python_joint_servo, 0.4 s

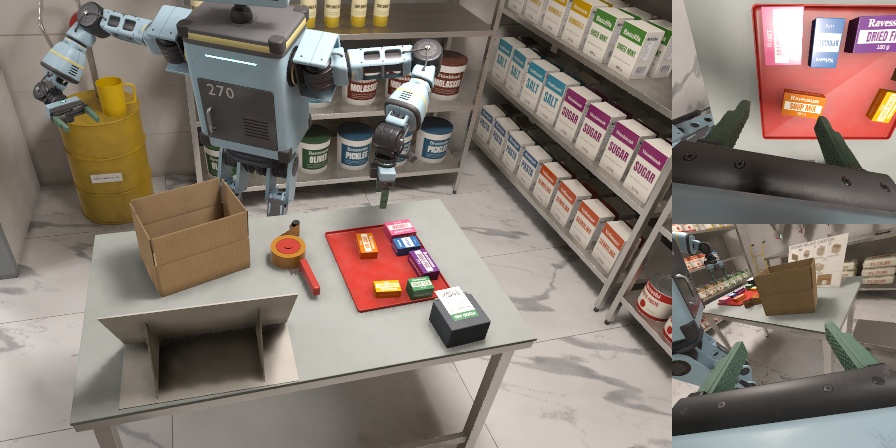R joints 72 103 -110 87 6 83 43, 230 -507 232, 39 91 -17, 92 -39 0, 96. L joints 72 116 -90 129 83 -63 126, 178 527 176, 0 1 -100, 93 36 0, 80. Torso joints 509. Base. Camera 1545 739 1124, -76 -20 -61, -30 95 6
right.servo_j([1.248, 1.806, -1.925, 1.514, 0.102, 1.451, 0.759])
right.gripper.move(0.096)
left.servo_j([1.259, 2.022, -1.574, 2.245, 1.447, -1.105, 2.195])
left.gripper.move(0.080)
torso.move(0.509)
base.move(0.000, 0.000, 0.000)

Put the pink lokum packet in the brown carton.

right.servo_j([1.248, 1.804, -1.926, 1.511, 0.103, 1.452, 0.759])
left.servo_j([1.233, 2.035, -1.798, 2.009, 1.470, -0.864, 2.154])
